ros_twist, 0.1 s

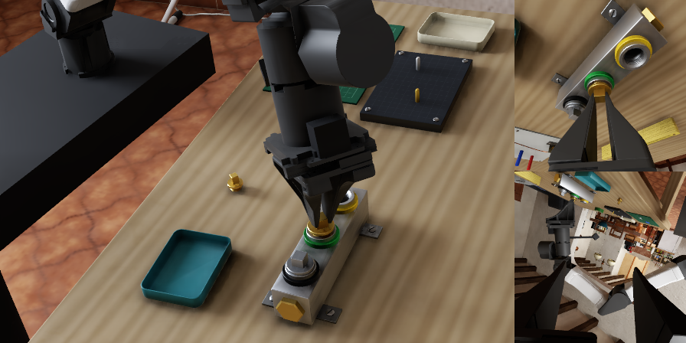R 203 -134 167, 53 81 -25, -85 48 -24, 75. L 516 150 69, 27 -19 -94, 59 81 1, 11. Camera 871 -354 606, -51 61 -61, 82 56 -12

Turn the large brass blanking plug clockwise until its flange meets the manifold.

right_twist: {linear: {x: 0.000, y: 0.000, z: 0.000}, angular: {x: 0.00, y: 0.00, z: 0.00}}
right_gripper: {position: 0.075}
left_twist: {linear: {x: 0.001, y: 0.000, z: 0.000}, angular: {x: 0.00, y: 0.06, z: -1.49}}
left_gripper: {position: 0.001}
